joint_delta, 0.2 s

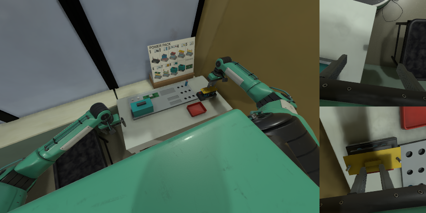R joints 19 63 -17 74 64 -87 -1, 517 -664 863, 0 0 -100, 9 100 0, 28. L joints 43 34 -68 110 52 -96 67, 473 122 845, 0 0 -100, 0 100 0, 110. Torso joints 716. Base. Camera 119 -31 1494, 50 -23 -83, -41 -91 0

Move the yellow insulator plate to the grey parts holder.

R493498500499500506500525
